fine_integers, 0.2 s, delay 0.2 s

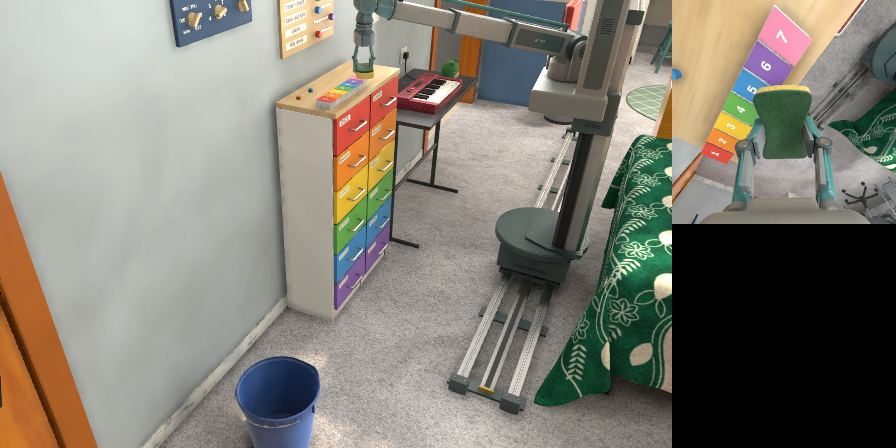R 729 556 1096, 0 0 -100, -82 -57 0, 45. Base. Camera -71 2521 1740, 36 -77 -53, -91 -42 0
72865,55602,109564,27787,-14643,10,4503,0,0,0

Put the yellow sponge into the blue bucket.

72979,55641,109460,27775,-14643,-2,4349,598,11931,243
